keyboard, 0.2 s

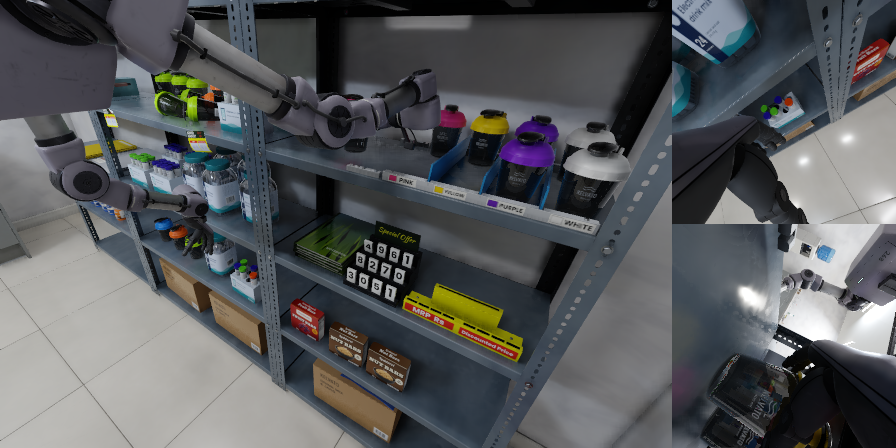R 71 193 938, -27 23 94, -96 0 -28, 96, tips 15 -12 123, 26 105 124, 5 106 125, -16 106 122, -40 102 103. L -489 671 923, -29 87 -40, -35 -49 -80, 96, tips 15 12 123, 26 -105 124, 5 -106 125, -16 -106 122, -40 -102 103. Base. Camera 1529, 2 50 87, 100 -3 0

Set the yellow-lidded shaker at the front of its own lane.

R> a1 f2 w3
